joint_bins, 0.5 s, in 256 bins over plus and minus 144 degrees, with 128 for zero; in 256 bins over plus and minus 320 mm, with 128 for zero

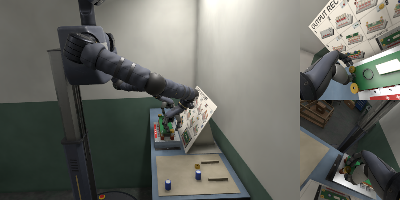R joints 63 4 -93 51 100 -93 -133, 454 -32 958, 0 0 -100, -100 2 0, 30, tips 15 25 124, 24 69 125, 6 70 125, -10 41 66, -22 39 60. L joints 3 28 -36 113 -6 -77 56, 446 183 959, 0 1 -100, -97 -23 0, 30, tips 15 -24 124, 24 -69 125, 6 -70 125, -10 -41 66, -21 -39 60. Torso joints 924. Base. Camera 369 -1039 1475, -3 95 -32, 100 2 -4

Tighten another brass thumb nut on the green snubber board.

128 126 127 126 127 127 124 46 128 130 128 128 125 128 128 125 128 128 128 128 128 128 128 128 126 128 127 126 126 130 37 128 125 128 128 131 128 128 132 128 128 128 128 128 128 128 128 128 128 128
